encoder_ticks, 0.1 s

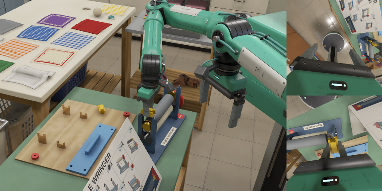R joints 72 76 -90 133 -105 81 -66, 392 -334 221, 0 0 -100, 82 57 0, 27. L joints 109 29 -82 118 113 -97 92, 420 57 492, 0 0 -100, 0 -100 0, 110. Torso joints 734. Base. Camera 952 572 999, -42 -72 -55, -87 48 4
2864,2910,1029,3562,848,2965,1296,27,3285,2375,1112,3393,3328,949,3094,110,734,0,0,2048

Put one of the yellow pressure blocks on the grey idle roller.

2857,2908,1026,3560,840,2959,1298,1,3285,2375,1112,3393,3328,949,3094,110,734,0,0,2048
